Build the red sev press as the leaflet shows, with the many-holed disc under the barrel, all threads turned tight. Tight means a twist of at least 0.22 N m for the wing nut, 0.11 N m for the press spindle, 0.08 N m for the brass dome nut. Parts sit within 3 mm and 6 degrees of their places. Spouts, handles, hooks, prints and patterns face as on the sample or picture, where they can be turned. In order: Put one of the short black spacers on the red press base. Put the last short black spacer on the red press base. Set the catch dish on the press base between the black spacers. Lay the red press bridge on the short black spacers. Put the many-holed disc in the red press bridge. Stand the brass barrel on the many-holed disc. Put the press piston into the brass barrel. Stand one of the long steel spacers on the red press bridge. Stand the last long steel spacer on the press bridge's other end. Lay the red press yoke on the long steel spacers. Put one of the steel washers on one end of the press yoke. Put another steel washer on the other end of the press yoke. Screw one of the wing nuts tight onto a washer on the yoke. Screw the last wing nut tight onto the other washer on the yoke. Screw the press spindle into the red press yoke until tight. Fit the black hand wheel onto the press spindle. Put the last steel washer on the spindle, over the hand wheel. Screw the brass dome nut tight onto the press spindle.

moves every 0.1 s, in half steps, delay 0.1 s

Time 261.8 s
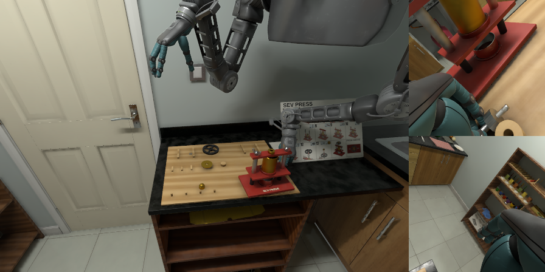C530 R475535402500600500418500442096t515488623i521606624m504606625r487607622e518558465 L586649429498599514519486597002t515464624i524445626m506447624r490460561e642555385

L500500500r500499497
L496500498i497509496
L492498494500500497500
L482496489499500493500r500499499
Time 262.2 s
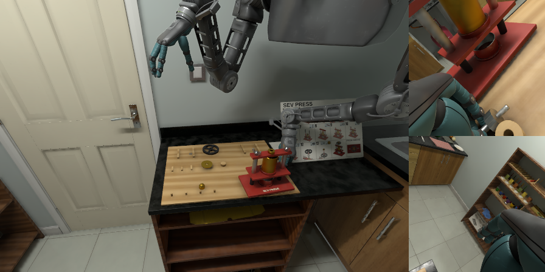C530 R475535402500600500418500442096t515488623i521606624m504606625r487607622e518558465 L586649428499599514519486597002t515464624i524445626m506448625r490459557e642555385

L472496487498500489500
L465496488499500484500
L465498491499502484500t502486495i499508497r499499499
L462498494499500487500
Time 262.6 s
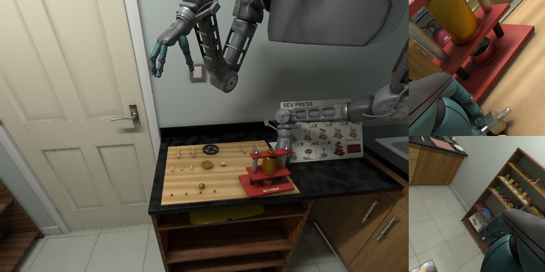C530 R475535402500600500418500442096t515488623i521606624m504606625r487607622e518558465 L581648426508599513518485597002t514464624i523446625m506447625r490458556e637556386

L462500497t502488496i499506498m500503498e463508504
L460502501t502494498i499504499m500502499r500500501e459510496
L466502501r501501503e458512489
L471502504e465508491
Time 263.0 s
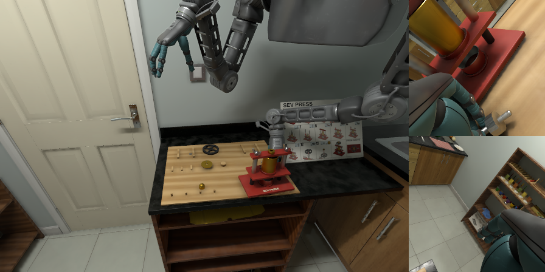C530 R475535402500600500418500442096t515488623i521606624m504606625r487607622e518558465 L574648425512599513517485597001t513463624i524447625m506447625r489457556e629558386

L481504503t503495499i499502499m500501499e475506493
L491504502t501499500i500501500m500501500r499499499
Lt500501500i500498500m500499500r499499498
Lt501503500i500496500m500496500
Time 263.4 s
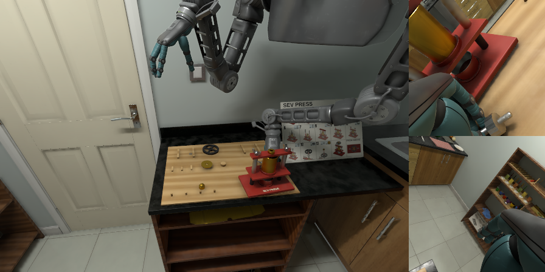C530 R475535402500600500418500442096t515488623i521606624m504606625r487607622e518558465 L570648426512599512517486597003t512465624i524447626m506447624r490458558e626558385

Lt501505500i500492500m500492500
Lt503507500i500491500m500490501r500502504
Lt502504500i500494500m500493501r501502506
Lt502500500m500497501r501502506
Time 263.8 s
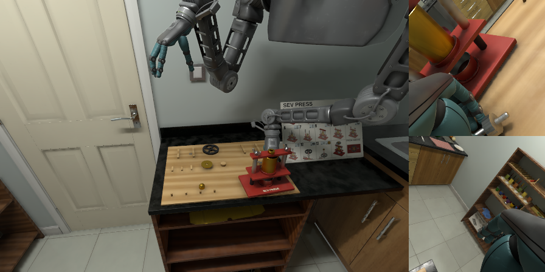C530 R475535402500600500418500442096t515488623i521606624m504606625r487607622e518558465 L570649426511599513517486597018t514471624i524438625m506438625r489459559e626558385

Lr500501505
hold
Lr500500502
hold
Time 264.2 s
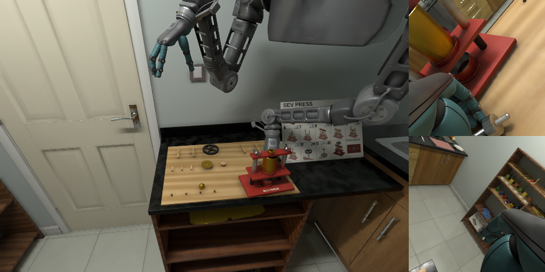C530 R475535402500600500418500442096t515488623i521606624m504606625r487607622e518558465 L570649426511599513517486597018t515470624i524437625m506436625r490460565e626558385

hold
L500492500
L500484500e501504489
L500468500e505504485
L497454500499502501500t500506500i500493500m500494500
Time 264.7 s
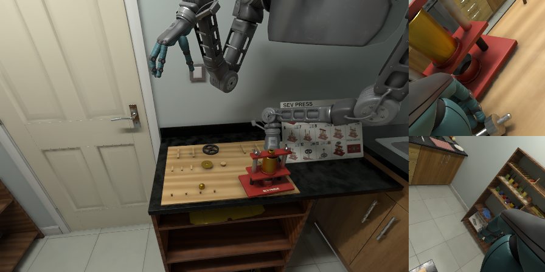C530 R475535402500600500418500442096t515488623i521606624m504606625r487607622e518558465 L570645426511599512517486597018t515470624i524437625m506437625r490460566e627559384

L490452507501508507500t500511500i500488500m500489500
L481462512502514511500t500510500i500490500
L478482512502516514500
L481494512504514513500
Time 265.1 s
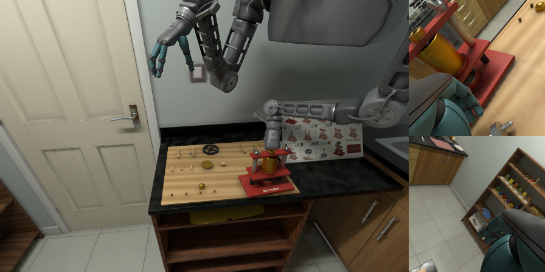C530 R475535402500600499418500442096t515488623i521606624m504606625r487607622e518558465 L567638428506599513526486596039t515480624i524426625m506426626r490460566e629559381

L490502507502508509500
hold
hold
hold
L499506499
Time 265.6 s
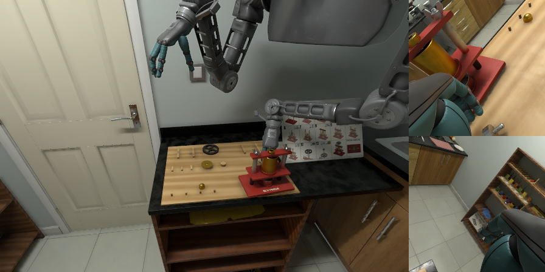C530 R475535402500600500418500442096t515488623i521606624m504606625r487607622e518558465 L565638429502599514530486594040t515481624i524425625m506426626r490460566e629559380

L499514499
L499524499
L500532500
L500536500
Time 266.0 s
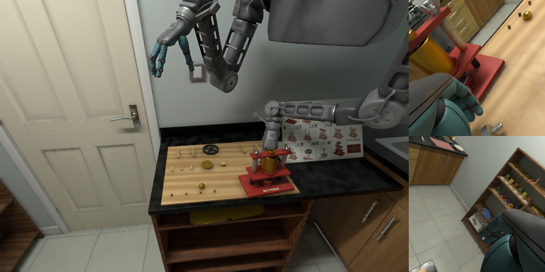C530 R475535402500600500418500442096t515488623i521606624m504606625r487607622e518558465 L565641428503599514530486595040t515481624i524425625m506426626r490460566e627559381

L500534500
L500524500
L500514500t500494500i500506500m500506500
L499506501t500498500i500501500m500501500
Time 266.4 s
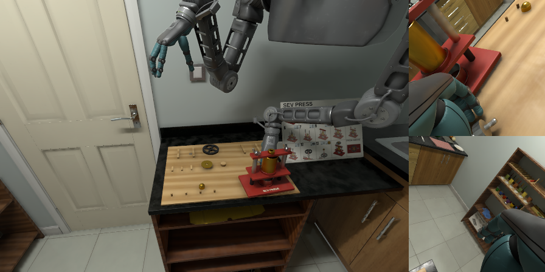C530 R475535402500600500418500442096t515488623i521606624m504606625r487607622e518558465 L565647428502599514530486595040t515481624i524425625m506426626r490460566e625559382

Lt501492499i500503500m500504499r500500499
L500500500t500496500i500505500m500506500r500500501
Li500505500m500505500r500500501
Lt500498501i500505500m500505500
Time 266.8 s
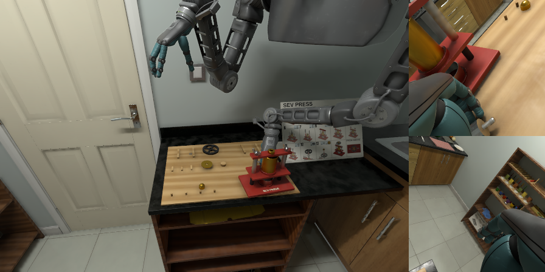C530 R475535402500600500418500442096t515488623i521606624m504606625r487607622e518558465 L565648428502599514530486595027t515474624i524431625m506432625r490460566e625559382

Lt500501500i500502500m500501500
Lt500493498i500503499m500504498r500500499
Lt501485496i499506498m500507497r500500497
Lt502481494i499508497m499509496
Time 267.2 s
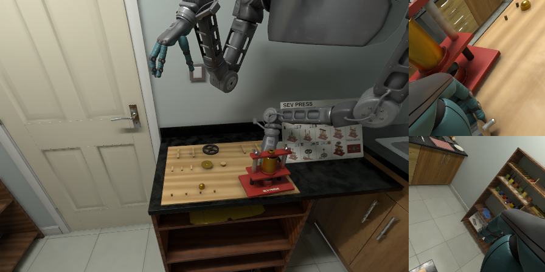C530 R475535402500600500418500442096t515488623i521606624m504606625r487607622e518558465 L565648428503599514530486595024t515473624i524434625m506434625r490460566e625559382

Lm499508497r500500497
Lt501485496i499507498r500500497
L500494500t499490498i499503500m500508498r500500497
L500484500t498491498r500500497
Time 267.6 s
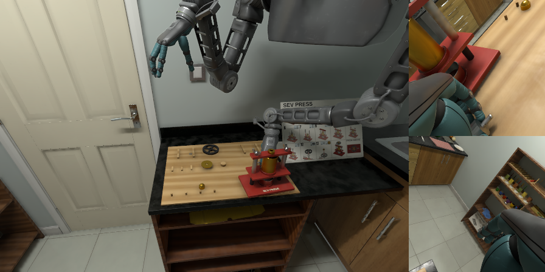C530 R475535402500600500418500442096t515488623i521606624m504606625r487607622e518558465 L565648428503599514530486595019t517470623i523438624m505434625r490460561e625559382

L500470500r500499497e505502490
L500458500t498489497i500504499m501510496r500499497
L499446496500504503500t498488497m501511496
L500436492502510509500t498486496i499505499m500512496r500499498
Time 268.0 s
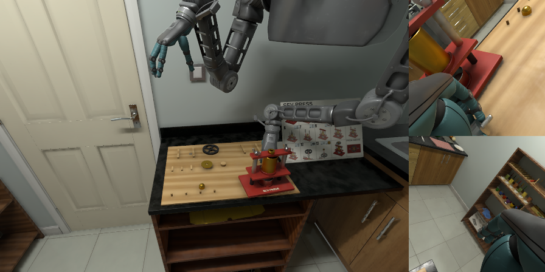C530 R475535402500600499418500442096t515488623i521606624m504606625r487607622e518558465 L565641428502599514530486594019t516470624i524438624m506434626r490459558e628560380

L501420483506518519500t499483495m499513495
L501408475508524527500i499505499r500499499e547500418
L500402470511530533500i499504499r500499499e542496400
L497402467512532535500t499485496i500503499m501511496e538490393
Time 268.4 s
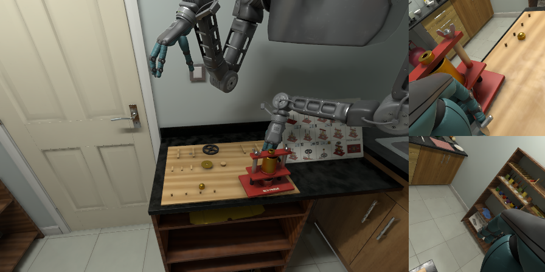C530 R475535402500600499418500442096t515488623i521606624m504606625r487607622e518558465 L565624425491598519544487589018t516470624i523440625m505434626r490458556e637559364

L496402466517534533500t499487496i500502499m501510496e536480387
L498404464521536535500t498488496i500501499e530470381
L496408463524536535500t498490497i499500500m500509497e527460374
L495416459526538535500t498491497i499500500
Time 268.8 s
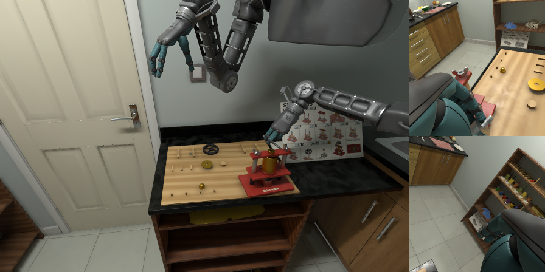C530 R475535402500600499418500442096t515488623i521606624m504606625r487607622e518558465 L564605419475590536567489573018t515470624i524439624m507434626r490457555e643554340

L491436454535542536500t499489497m499511496
L490458450542548535500
L490476453544546531500i500501500e501408375
L489488458543540526500t499487497i500502500m500513495e498422411
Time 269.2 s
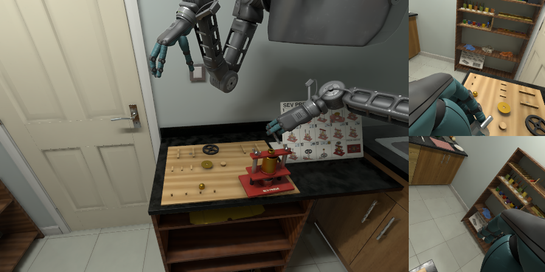C530 R475535402500600499418500442096t515488623i521606624m504606625r487607622e518558465 L563592411472571565588492547019t515470624i523439624m506434626r490457555e646537313

L488494463541538522500e513444451
L490494468536534519500t499488497m500511496e541472498
L494498478526526511500t499490497i499500500m500510496e563498537
L498504489518518505500t499492498i500499500m500509497e574518571
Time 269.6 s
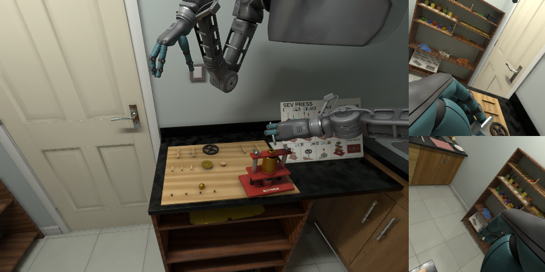C530 R475535402500600499418500442096t515488623i521606624m504606625r487607622e518558465 L561590404482547586597496522018t515470624i523439625m506434626r490457555e652530310

L498506489515514502500t499494498i500498500m501508497e576526593
L501508483513512502500t499495498r500500501e558522585
L498506480513512502500m500507497r500500502e528516555
L495502483514512504500t499492498m499509496e501516526
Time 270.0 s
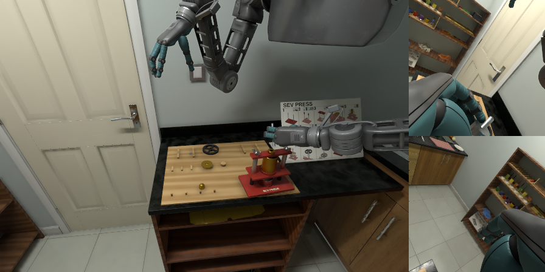C530 R475535402500600499418500442096t515488623i521606624m504606625r487607622e518558465 L562590402491537592599495512020t514472624i523438625m507434626r490457556e663535325

L494500487514512504500t500487497i500502500m499511496e488516508
L495500488514512504500t501481495i499505499m500513495r500500499e483514499
L494502487517514504500t501481494e476516494
L494504484520518504500t501484495i500503499m500513495e466520493
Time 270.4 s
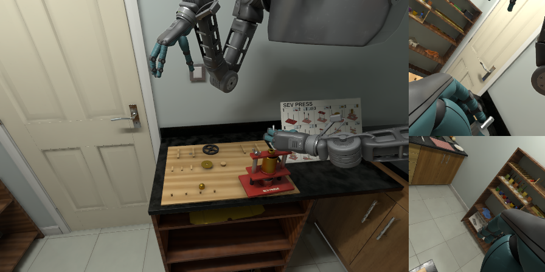C530 R475535402500600500418500442096t515488623i521606624m504606625r487607622e518558465 L561590399498527596600497503018t515470624i523440625m506434626r490457557e660538326

L494504481522520504500t500487496i500501500m499511496e462524494
L495502486515514502500t500489497i500499500m499510496e472518498
Lt500491497i500498500
Lt500492498m500509496
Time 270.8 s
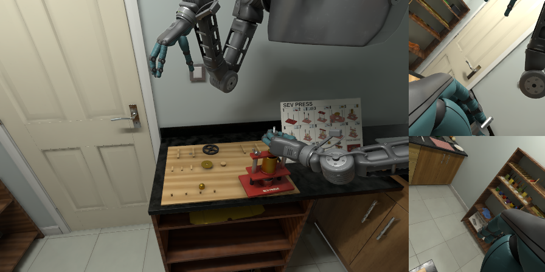C530 R475535402500600500418500442096t515488623i521606624m504606625r487607622e518558465 L560590396509515598600499491019t515470624i523439625m506434626r490457556e655541326

L500500500500500500500
Lt500489497i500501500m500511495
Lt500485496i500503500m500512495
Lt500484495m500513495
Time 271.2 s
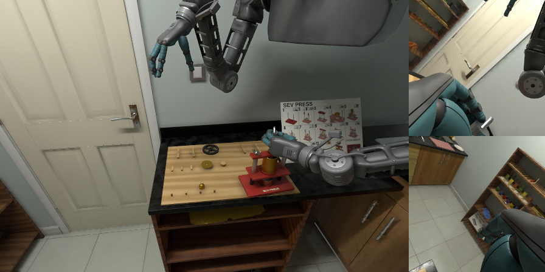C530 R475535402500600500418500442096t515488623i521606624m504606625r487607622e518558465 L560590396509515599600499491019t515471624i524439625m506435625r490457556e655541326

hold
Lt500487496i499500500m500511496
Lt500489497i499499500m499510496
Lt499491498i500498500
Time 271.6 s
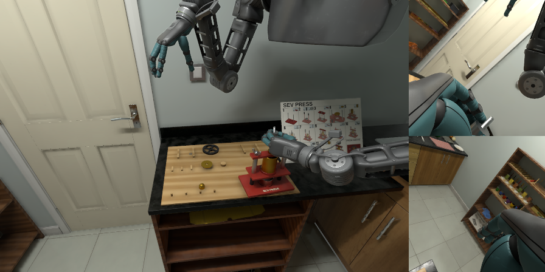C530 R475535402500600500418500442096t515488623i521606624m504606625r487607622e518558465 L560590396509515598600499491018t515470624i523440625m507434626r490457556e655541326

L500500500501500501500m500509497
L500500500503500506500
L501502499502500511500t500490497i500501500m500511496
L501502499503500516500
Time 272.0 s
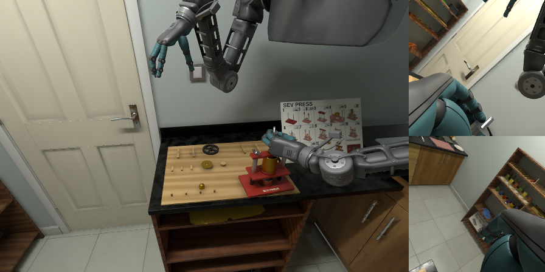C530 R475535402500600500418500442096t515488623i521606624m504606625r487607622e518558465 L560590396508514599600502491020t515471624i524438625m507434626r490457556e655542327

L501504499505500514500m499510496
L501504499504500510500
L503504500501500507500
L501506499
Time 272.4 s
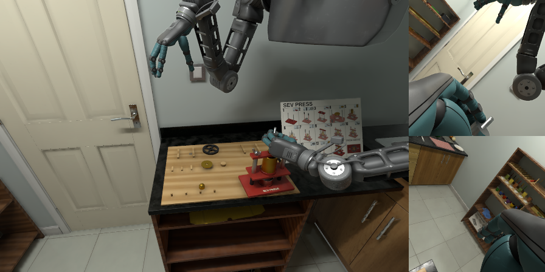C530 R475535402500600500418500442096t515488623i521606624m504606625r487607622e518558465 L560591396507512599599511492019t515471624i524439625m506435626r490457556e655544330

L500508500
L499512501
L500512500t500489497m500511496
L500508500
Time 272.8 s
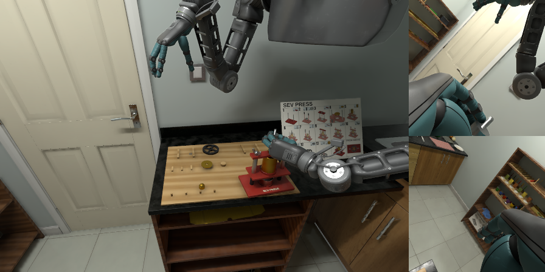C530 R475535402500600500418500442096t515488623i521606624m504606625r487607622e518558465 L561593396507512599599512492019t515471624i524439625m506435626r490457556e655545331

hold
hold
L500502500
L500506500
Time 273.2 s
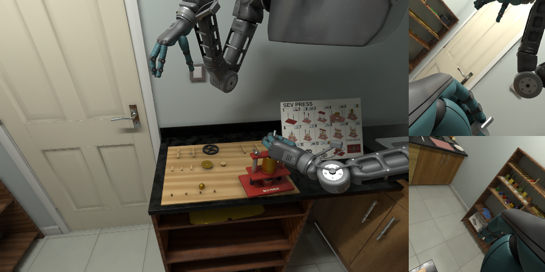C530 R475535402500600500418500442096t515488623i521606624m504606625r487607622e518558465 L561594396507512599599512492019t515471624i524439625m506435626r490457556e654545331

L500508500
L500510500
L500508500
L500506500t500492498m500508497
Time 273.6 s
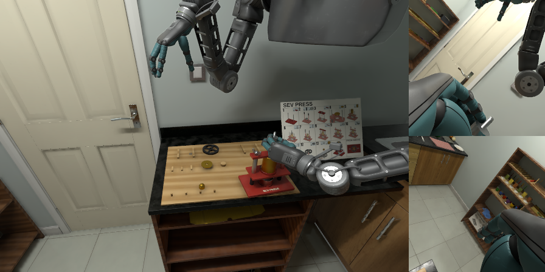C530 R475535402500600500418500442096t515488623i521606624m504606625r487607622e518558465 L561596396507512599599512492019t515471624i524439625m506435626r490457556e654546332

Lt500497499m500503499
Lt500501500i500499500m500499500
Lt500503500i500496500m500497500
Lt500505500i500494500m500495500
Lt500507500i500489500m500493499r500502504
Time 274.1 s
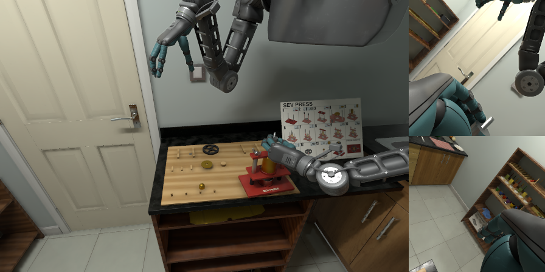C530 R475535402500600500418500442096t515488623i521606624m504606625r487607622e518558465 L561596396507512599599512492024t515474624i524437625m506432626r490457556e654546332

Lt500504500i500489500m500496499r500501505
Li500495500r500501505
Lr500501506
hold
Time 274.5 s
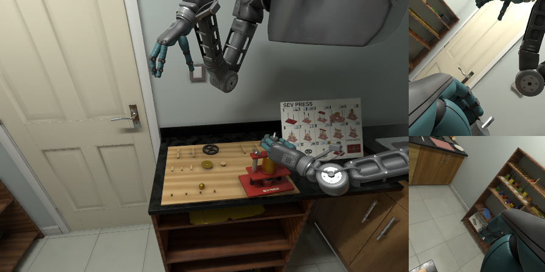C530 R475535402500600500418500442096t515488623i521606624m504606625r487607622e518558465 L561596396507512599599512492037t515479624i524427625m506427625r490459562e654546332

hold
L501498501492494500500r500500501
L503496503479486497500
L505494506463474495500
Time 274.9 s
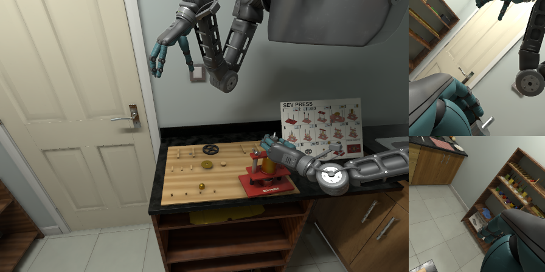C530 R475535402500600500418500442096t515488623i521606624m504606625r487607622e518558465 L560596396504516599599512494036t515479624i524427625m506427625r490460565e656544331

L505494506454466493500
L504494504459470494500
L501494501475480496500
L499498501483488496500e510484491
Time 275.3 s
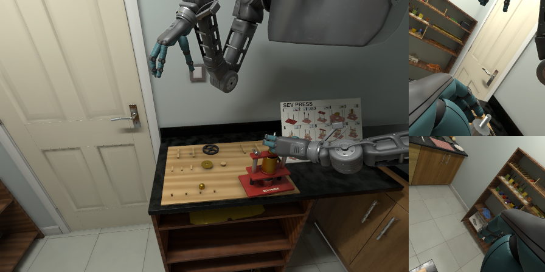C530 R475535402500600499418500442096t515488623i521606624m504606625r487607622e518558465 L561596397487543590599508510036t515479624i524427625m506427625r490460566e665535328

L500498503486490496500
L501498504486490496500
L500496503486490496500
L494490508489490499500
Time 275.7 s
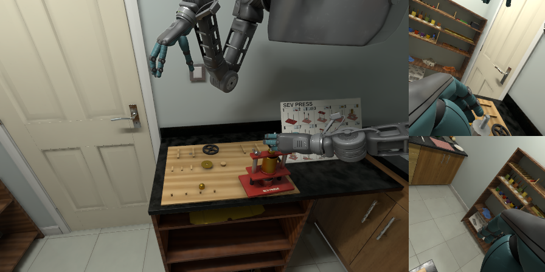C530 R475535402500600500418500442096t515488623i521606624m504606625r487607622e518558465 L561596397482552583598507517036t515479624i524427625m506427625r490460566e663532322

L497492505487488498500
L501496504479482492500
L506502497468476486500
L507502505463472480500
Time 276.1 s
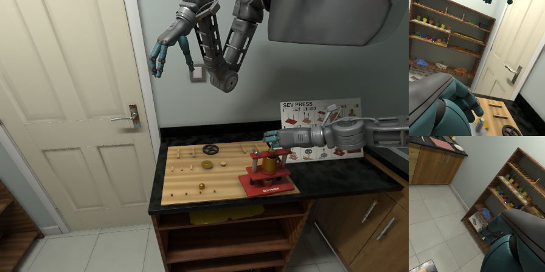C530 R475535402500600500418500442096t515488623i521606624m504606625r487607622e518558465 L560595397475563574596507527036t515479624i524427625m506427625r490460566e651529309

L505500512457466476500
L501496510451462472500
L499496511449458465500
L498496510451456461500
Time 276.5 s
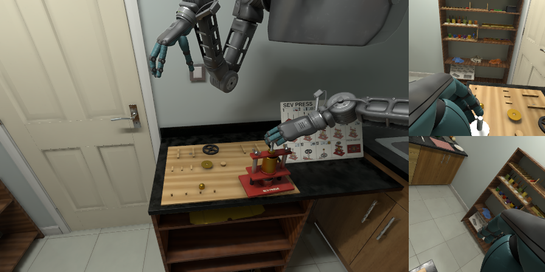C530 R475535402500600500418500442096t515488623i521606624m504606625r487607622e518558465 L560596398473586544588503547036t515479624i524427625m506427625r490460566e648541319

L495496507454456458500
L494498505457458458500
L494498505465464464500
L496498504477474475500t500497500i500502500m500503500
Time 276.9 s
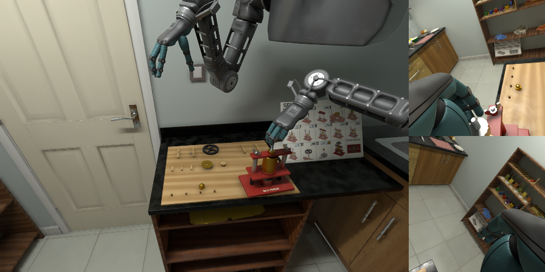C530 R475535402500600500418500442096t515488623i521606624m504606625r487607622e518558465 L560595398491599509572500570036t515479624i524427625m506427625r490460566e639556343

L497498500487484485500t500489500i500510500m500511500e486516553
Li500510500
Lt500496499i500501500m500501499
Lt501490497i499502499m500502498r500500498
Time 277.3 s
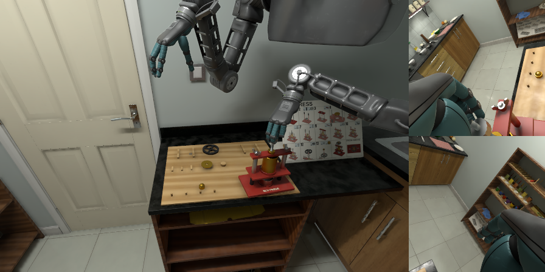C530 R475535402500600500418500442096t515488623i521606624m504606625r487607622e519558465 L560595398500600500565500576023t515473625i524434625m506435625r490460566e637558350

Lt502481494i499506498m500506497r500500497
Lt502480493i499508497m500508497r500500497
L499500499t502480493i499510497m500509497r500500497
Lr500500497
Lt502480494m499509497r500500497
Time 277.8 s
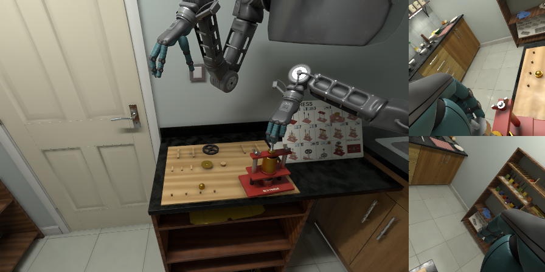C530 R475535402500600500418500442096t515488623i521606624m504606625r487607622e519558465 L560595398500600500565500576020t515470623i524434624m506435624r490460561e638558350

Lr500499497
L499500499500502500500r500499497
L499500499500520500500e520494493
L497502497500544500500
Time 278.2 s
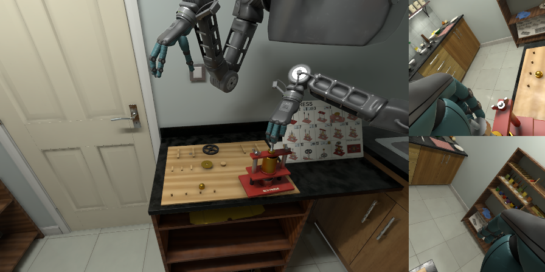C530 R475535402500600500418500442096t515488623i521606624m504606625r487607622e518558465 L560595398500600500566500575020t515471624i524435624m505436624r490459558e639557350

L497502497500578500500r500499499
L497502497501606501500
L499502499501622501500
L497502500501626501500e466434358
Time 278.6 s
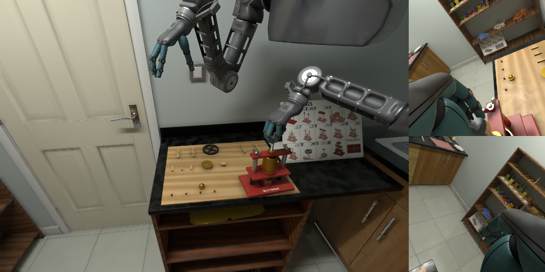C530 R475535402500600499418500442096t515488623i521606624m504606625r487607622e518558465 L560595398500600500596500527020t515471624i524435624m505436624r490458556e640550329

L499502501500628500500
L499500501501626499500e423426381
L500500503503622500500
L500500503504616499500
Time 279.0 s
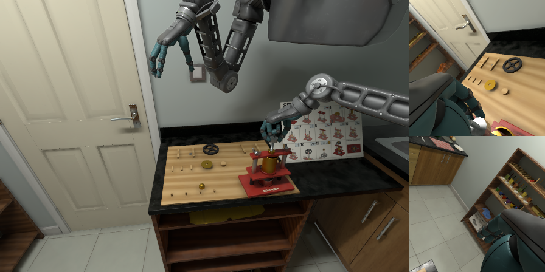C530 R475535402500600499418500442096t515488623i521606624m504606625r487607622e519558465 L560596397501600499583499444020t515471624i524435624m505436624r490458556e625536305

L500502503504612499500
L500500503503610497500
L501500501501610499500
L500502500501612499500
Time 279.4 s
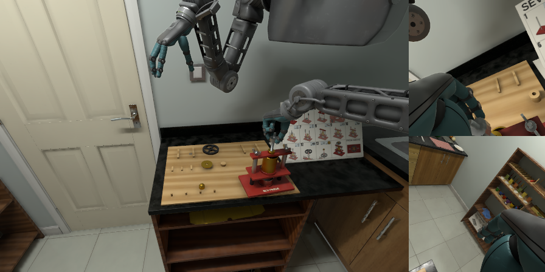C530 R475535402500600500418500442096t515488623i521606624m504606625r487607622e519558465 L559596397500600499521499402020t515471624i524435624m505436624r490458556e598523296

L500502500501614499500
L500502500500618497500
L500502500499624499500
L500500500500626500500
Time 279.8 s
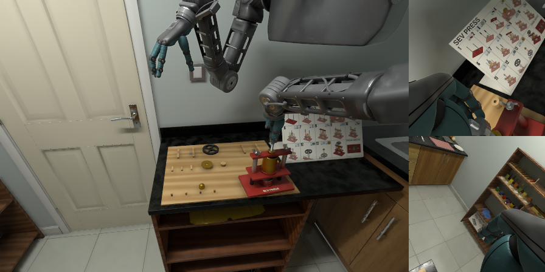C530 R475535402500600500418500442096t515488623i521606624m504606625r487607622e519558465 L559596396500600499444499417020t515470624i524434625m505436624r490458556e573516305

L501500499501626499500
L501502499499626499500
L501500499499626499500e430506593
L500500497499624501500t500482494m501508497r500499499e449512586
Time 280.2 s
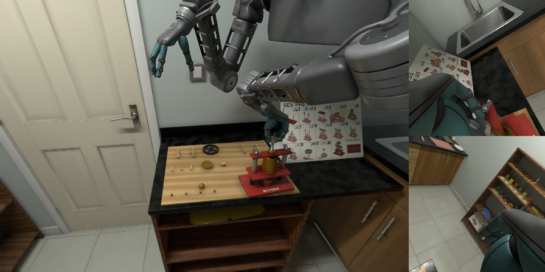C530 R475535402500600500418500442096t515488623i521606624m504606625r487607622e518558465 L558596396499600499400499491020t515470624i524434625m505436624r490458556e555515322

L499502496500624500500t500487496i499506499m501506498e481540571
L497500494499626501500t500486496i499507499e508564557
L496500496499624501500t502483495i499508498m500508497e530576543
L496500496499624501500t503481494m500509497e517544533
